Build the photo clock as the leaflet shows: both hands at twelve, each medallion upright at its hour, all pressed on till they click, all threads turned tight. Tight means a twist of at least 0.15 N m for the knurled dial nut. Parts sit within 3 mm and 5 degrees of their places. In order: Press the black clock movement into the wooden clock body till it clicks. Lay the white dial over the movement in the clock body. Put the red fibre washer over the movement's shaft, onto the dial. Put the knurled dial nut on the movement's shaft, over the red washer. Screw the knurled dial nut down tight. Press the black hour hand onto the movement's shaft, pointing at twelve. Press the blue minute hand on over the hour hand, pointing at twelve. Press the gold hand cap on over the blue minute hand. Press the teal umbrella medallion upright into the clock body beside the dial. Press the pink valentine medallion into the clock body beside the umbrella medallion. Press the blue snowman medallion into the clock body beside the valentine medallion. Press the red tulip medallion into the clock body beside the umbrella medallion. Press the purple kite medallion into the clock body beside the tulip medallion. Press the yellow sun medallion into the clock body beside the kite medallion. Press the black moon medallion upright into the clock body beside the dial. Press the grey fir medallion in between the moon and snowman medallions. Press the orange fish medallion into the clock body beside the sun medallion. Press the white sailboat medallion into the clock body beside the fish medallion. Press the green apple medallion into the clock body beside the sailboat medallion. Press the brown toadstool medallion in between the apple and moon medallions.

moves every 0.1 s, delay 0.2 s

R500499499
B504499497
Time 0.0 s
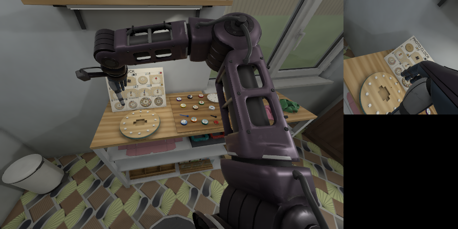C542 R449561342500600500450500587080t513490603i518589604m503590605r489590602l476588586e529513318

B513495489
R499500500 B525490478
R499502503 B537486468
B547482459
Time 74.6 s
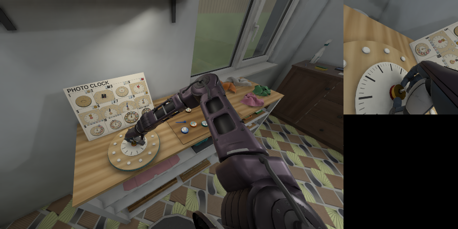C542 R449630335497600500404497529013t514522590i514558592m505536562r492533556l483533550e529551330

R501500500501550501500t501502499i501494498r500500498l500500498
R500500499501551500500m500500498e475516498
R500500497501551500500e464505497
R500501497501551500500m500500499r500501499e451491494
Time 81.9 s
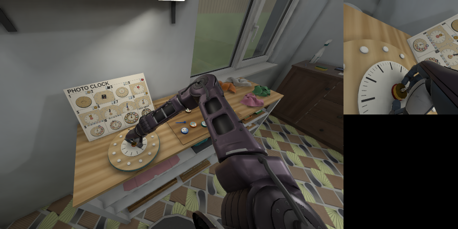C542 R449630335497600500402497518019t514517591i514561592m505537562r492534555l482533550e524544329

R500500499500500500500
R499500499t500503500i500497500
R499500499500501500500t501505500i501495500
R500499499500503500500i501495500
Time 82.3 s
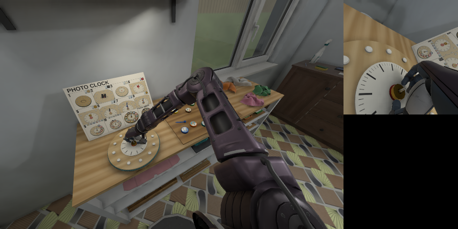C542 R449630335496600500401496515019t514517591i514561592m505537562r492534555l482533550e523543328

R500500498500510499500i500495500
R500500499500517499500t500502500i499500500
R501501499500529500500t500502499i501495498
R501500500501541500500m500500499r500500499l500500499
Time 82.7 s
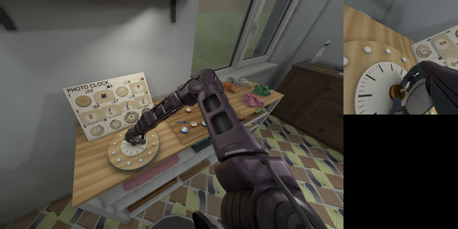C542 R449630335497600501403497523013t514521591i514557592m505537562r492534555l482533550e528548329

R501500500501550501500t500502499i501494498m500500498r500500498l500500498e493530499
R500499499501553501500
R500500498501553500500m500500498e467510497
R500501497500552500500t500504499r500501499e455494495
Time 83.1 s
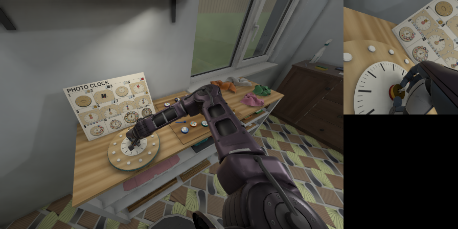C542 R449630336498600502429497570011t514522590i515555591m505537561r492534554l482533549e527560329

R500501497500552499500i501495498l500500499
R500501498500551499500t501504498m500500499r500501499
R500501498501552499500
R500500499501552499500e434463470
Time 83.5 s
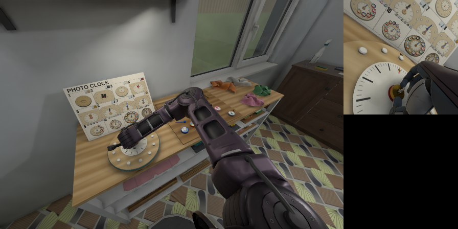C542 R450630335499600502491498600011t513522590i515556591m505537559r492534552l482533548e509556327

R500500499501553499500e443476468
R500500499500552499500e453488469
R500500500500538500500e468497478
R499500500500520500500
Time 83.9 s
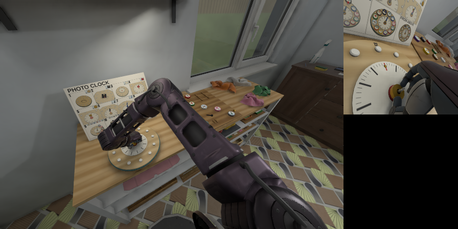C542 R450630335502600503556497582011t514522590i515556591m505537559r492535552l482533547e487545316

hold
hold
R500500501501497500500m500500499r500500499l500501499
R500500501501492500500t500502499i500497499
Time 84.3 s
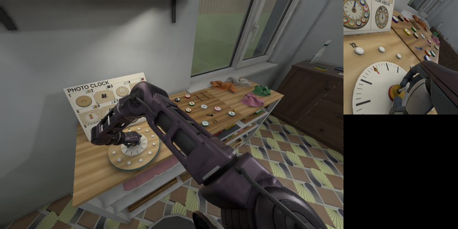C542 R450630335503600502576497565011t514522590i515556591m505537559r492535552l482533547e483545313

R501500501500477500500t500499500i500501500m500500501r500500501l500500501e513495509
R501500502500463500500t499497500i500503500m500500501r500500501l500499501e520493514
R500500502500455500500t499495501i500505500
R500500500500452500500t499496500e531493518
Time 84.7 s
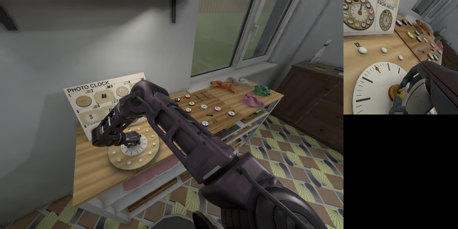C542 R450630335503600503562496578012t515522590i515556591m505537558r492535552l482533547e488544316

R500500499499452500500e543504524
R500500499499452500500e547509524
R500500500500452500500i499501500m500500502r500500501l501500501e548512521
R499500499500452501500m500500503r500500502e553517519
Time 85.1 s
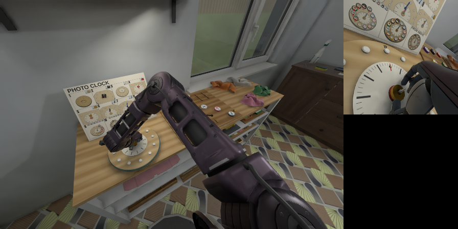C542 R450630335501600503504497600019t514517590i515560591m505537559r492535552l481533548e501544323

R499500499500452501500l501500501e556521516
R499499500500452501500l500500501e552518511
R500499500500451500500m500500501r500499501l500500501e541511506
R499499499500452500500l500500501e531503503
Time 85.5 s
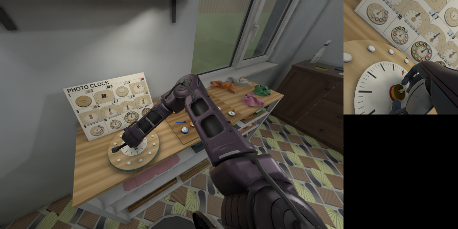C542 R449630335499600503444497583019t514517590i514561591m505537561r492535554l482533549e521550329

R499500499500455500500e517498501
R499500498499458500500r500500501e501485499
R499499500500469501500
R498497501500484502500
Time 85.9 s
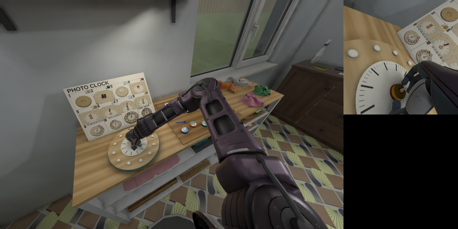C542 R449631335498600501406498535019t514517590i514561591m505537562r492534555l482533550e528549330

R499498500500495501500
hold
hold
R499500498500502500500t501507500i501495500
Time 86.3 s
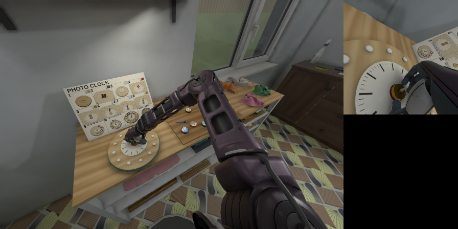C542 R449630336497600501401497515019t514517590i514561591m505537562r492534556l482533550e525544329

R499500498500505500500t501510500
R500500498500512500500
R501499499500520500500t500496500i500498500
R500500499500533500500t501502498i501494498m500500499r500500499l500500499
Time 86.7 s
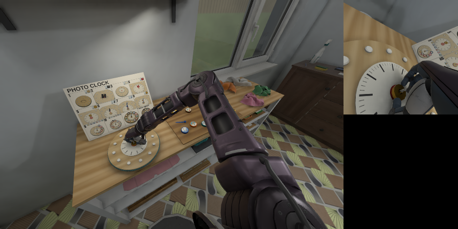C542 R449630335497600501402497521012t514523591i515558591m505537562r492534556l482533550e528548329

R500500500501543500500t501509495i502487494m500500497r500500497l500500498
R501499500501549500500t501510496i502489495e489527498
R501499500501551500500t501511496i502487495m500500497l501500498
R501499499501550500500t500512496i502486494m500500497r500500498l501500498e465505497
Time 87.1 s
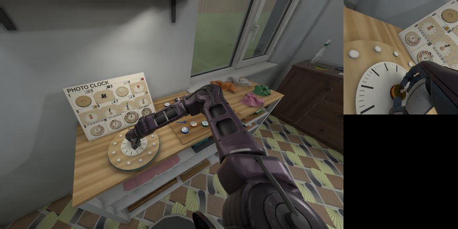C542 R449630335498600502420497560012t515522590i515557591m505537560r492534554l482533549e530561329

R501500498501550500500t500513495i502486494r500500498e452489495
R500500498500550500500t500514494i502485493m500500497r500500498l500500498e443473491
R501500498500551500500
R501500499501551500500t501515494i503484492m500500498r499500498
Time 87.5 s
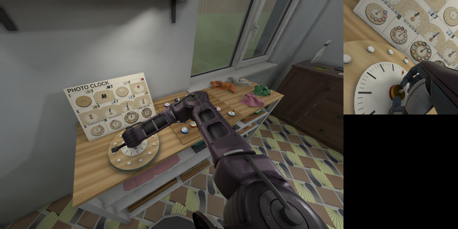C542 R450630335499600503475497597012t515522590i515556592m505537557r492534551l483533546e513558328

R501500499501551499500t500516493m500501498l500501499
R501500499501550499500t500517493i503483491r500501498
R501500499500547500500
R500500499500531500500t501518492i501482490m500500499l500501499
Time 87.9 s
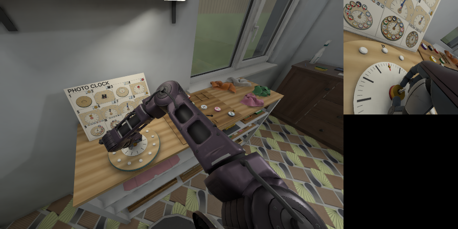C542 R450631335502600503542497591012t515522591i516556592m505537554r491534550l482533545e491547319

hold
R501500500500502500500t504519491r499501499l500501499
hold
hold
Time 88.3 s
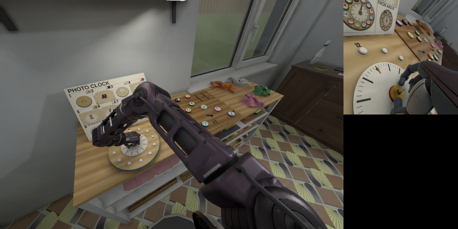C542 R450630335503600502572496570012t513522591i518556592m505538553r492535548l482535544e485546314

R501501500500497500500t502510496i499490495
R501501500500491500500t499500500i500499500r501499500
R501501500500475500500t499498500i500502500
R501501501499458500500t499495501i501504500
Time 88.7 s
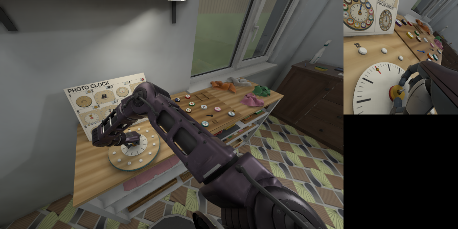C542 R450630335503600503570496571012t513522591i517556592m505538553r491535548l482535544e485546314

R501501500499448500500t499495501i501505500e531490518
R500500499499445500500t500496500e547504527
R499500499499446501500t500500499i499503500m500500502r500500501l500500501e557516530
R499499500500446501500t501501499i498502500m500499505l500498502e560516526
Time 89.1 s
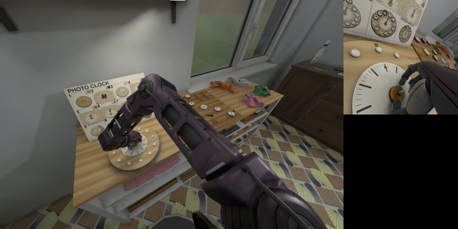C542 R450630336502600503523496597019t512517592i518560592m505538553r492534548l482535543e496542320

R499499499500446501500i497501499m500499506r499500504l500499502e562521521
R499499498500445500500m500499506r499499504l500499504e558520515
R499499499500446501500i498500500m500500504e552516510
R499499500500446501500i498500500m500500503l501499503e539506504
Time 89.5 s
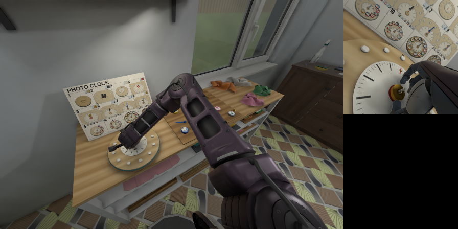C542 R450630335499600503453497588019t513517591i516562592m505536558r492534550l482534545e518549328

R499499500500449501500r500500502l501499502e525500502
R499501498499452501500l500500501
R498497500500465502500r500500502l500500501e487474497
R498497501501482502500
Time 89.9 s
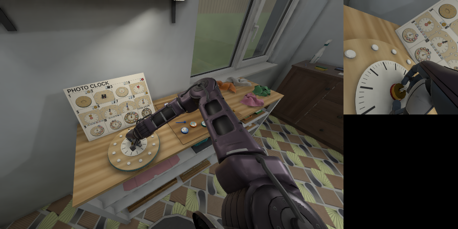C542 R449631335498600501407498537019t513517591i514562592m505536562r491533554l482533549e527549329

hold
hold
hold
R499499498500502500500t501505500i500495500
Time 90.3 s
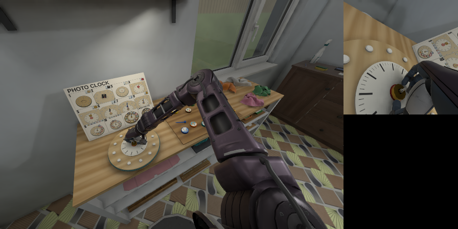C542 R449630336496600501401496515019t513517591i514562592m505536562r491533555l482533550e524544329

R499499498500505500500
R500500498500512500500i501495500
R500500499500520500500i501495500
R501500500500533499500i500499500
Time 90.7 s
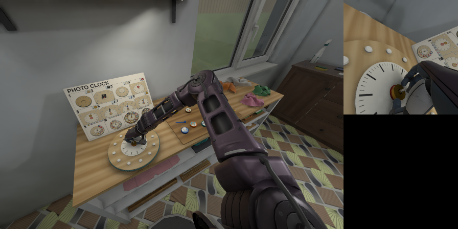C542 R449630335496600501402496519013t514521591i514558592m505536562r491533555l482533550e527548329

R501499500500543500500e503530500
R501499500501549500500t501504498i501493497m500500499
R500499499501551501500t501511495i502486493m500500497r500500498l501500498
R500500498501551500500t501509496i502488495e463507496
